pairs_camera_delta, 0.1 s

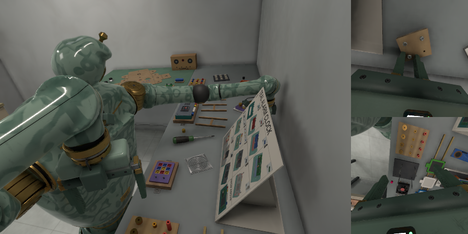R -125 160 393, 11 85 52, 97 -20 12, 110. L 410 45 938, 12 84 53, 29 -54 79, 21. Base. Camera 1404, -12 -85 -51

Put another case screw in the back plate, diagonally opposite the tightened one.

R: position x=+0 y=+0 z=+0 | L: position x=+0 y=-1 z=+0 rotation rx=+0.2 ry=+0.1 rz=-0.3 grip=-18 | base forward=+0 left=+0 turn_left=+0.0
